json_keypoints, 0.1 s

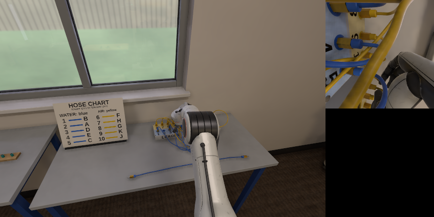R 891 -246 85, 22 -80 -56, 97 24 4, 6, tips 25 48 155, 25 87 157, 8 62 105, -14 57 93, -30 55 85. Base. Camera 30 140 774, 82 -15 -56, -18 -98 0
{"arm": {"points": [864.4, -150.5, 152.9, 878.3, -249.0, 84.7, 903.0, -242.9, 85.7], "thumb": [24.6, 47.9, 154.5], "index": [25.2, 87.3, 157.1], "middle": [8.5, 62.2, 105.0], "ring": [-14.3, 57.3, 93.4], "little": [-30.2, 55.3, 84.6]}, "base": [0.0, 0.0, 0.000]}

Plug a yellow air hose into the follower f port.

{"arm": {"points": [863.9, -151.0, 155.3, 878.4, -249.4, 87.0, 902.2, -243.4, 87.8], "thumb": [24.6, 47.7, 155.2], "index": [25.1, 86.1, 157.1], "middle": [8.3, 62.3, 105.1], "ring": [-14.3, 57.1, 93.4], "little": [-30.2, 55.5, 84.2]}, "base": [0.1, 0.0, 0.000]}
